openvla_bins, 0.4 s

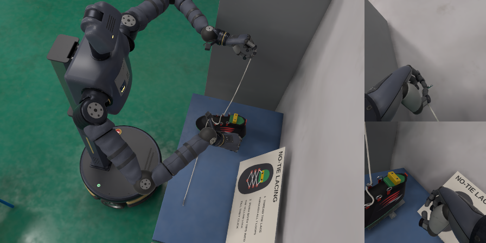R 216 103 1630, 5 36 93, 99 -13 -1, 4, tips 18 33 106, 18 61 108, 6 44 74, -10 40 66, -22 39 59. L 309 -280 1561, 67 71 23, -62 36 70, 0, tips 18 -37 106, 19 -52 108, 6 -45 63, -10 -42 56, -22 -42 51. Base. Camera 1637, 4 -49 -87

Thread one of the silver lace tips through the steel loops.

128 128 128 128 128 128 11 128 128 128 128 128 128 128 128 128 128 128 128 128 128 128 120 163 180 139 120 134 0 128 128 128 128 128 128 128 128 128 128 128 128 128 128 128 128 128 128
